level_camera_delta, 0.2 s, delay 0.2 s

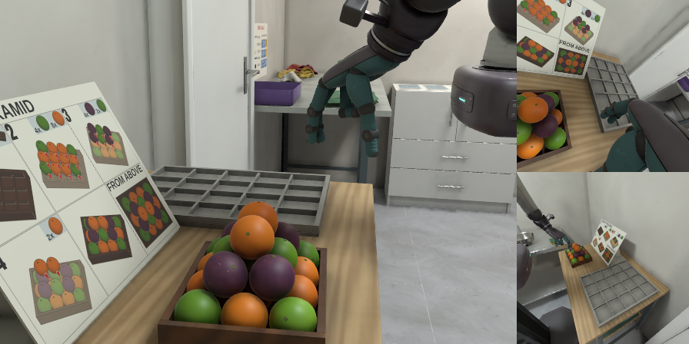R 117 153 722, 0 100 0, -61 0 79, 88, tips 15 -5 125, 24 98 126, 6 98 125, -10 40 66, -21 39 60. Base. Camera 1205, 0 27 96, 100 -1 0

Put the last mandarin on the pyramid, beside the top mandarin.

R502500501500500499500t500500500i500500500m500500500r500500500l500500499 B500500500
